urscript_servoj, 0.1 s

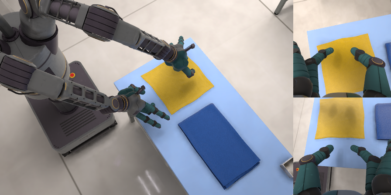R joints -30 76 1 88 58 20 -27, 554 444 897, -8 61 -79, 100 5 -6, 67, tips 0 -49 232, 37 164 206, 0 46 234, -37 164 206. L joints 6 59 -54 107 159 7 -17, 503 772 890, 8 52 -85, 98 -19 -3, 68, tips 0 49 232, 37 -163 208, 0 -47 234, -37 -163 208. Torso joints 236. Camera 1093 176 2396, -34 17 -93, 54 84 -5
servoj([-0.5250, 1.3244, 0.0218, 1.5381, 1.0203, 0.3417, -0.4720]) # right
rq_move(170) # right
set_thumb([0.000, -0.049, 0.232]) # right
set_index([0.037, 0.164, 0.206]) # right
set_middle([0.000, 0.046, 0.234]) # right
set_ring([-0.037, 0.164, 0.206]) # right
servoj([0.0970, 1.0366, -0.9435, 1.8621, 2.7671, 0.1177, -0.2925]) # left
rq_move(169) # left
set_thumb([0.000, 0.049, 0.232]) # left
set_index([0.037, -0.163, 0.208]) # left
set_middle([0.000, -0.047, 0.234]) # left
set_ring([-0.037, -0.163, 0.208]) # left
set_torso([0.236])

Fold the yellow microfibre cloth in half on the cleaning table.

servoj([-0.4708, 1.3788, 0.1342, 1.5249, 1.0647, 0.2253, -0.5755]) # right
set_middle([0.000, 0.047, 0.234]) # right
servoj([0.0100, 1.2107, -1.0554, 1.8108, 2.7722, 0.0928, -0.0248]) # left
set_thumb([0.000, 0.050, 0.232]) # left
set_index([0.037, -0.165, 0.207]) # left
set_ring([-0.037, -0.165, 0.207]) # left
